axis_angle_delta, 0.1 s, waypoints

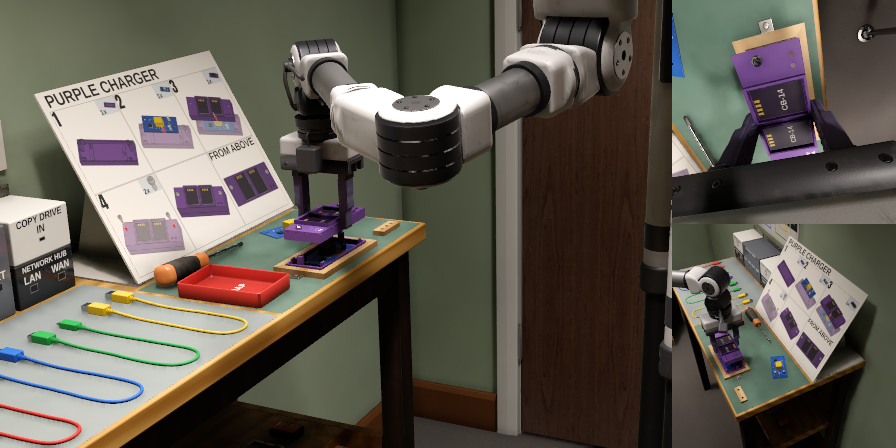R 602 -10 63, -1 -1 -100, -95 32 0, 58. Camera 292 1515 518, 18 -94 -29, -98 -18 -5

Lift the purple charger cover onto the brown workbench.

position: 0.5 -0.2 0.4; rotation: -0.21 -0.97 -0.14 0.4; gripper: 5.1
